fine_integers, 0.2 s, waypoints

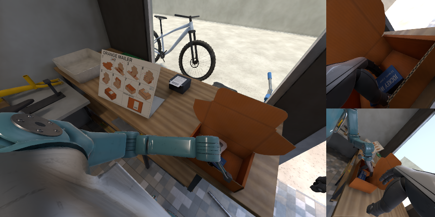R 396 -241 202, 12 27 -96, 40 87 30, 73, tips 15 3 124, 21 91 125, 4 91 126. L 445 14 20, 0 0 -100, -98 19 0, 65, tips 15 -7 124, 21 -87 125, 4 -87 125. Base. Head 38 46. Camera 136 49 553, 55 43 -72, 61 -79 0
39621,-24067,20181,6588,29745,4502,7348,1514,253,12438,2126,9127,12489,417,9075,12576,44518,1377,1971,-20049,24184,-1,6519,1522,-666,12450,2144,-8681,12539,448,-8688,12505,0,0,0,6607,8046

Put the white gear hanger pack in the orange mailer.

39608,-24087,20193,6588,29744,4501,7335,1518,248,12437,2087,9065,12512,419,9088,12575,44254,1552,7471,-20048,24184,-3,6219,1522,-966,12450,2144,-8482,12539,449,-8488,12505,3,8,0,6578,8054
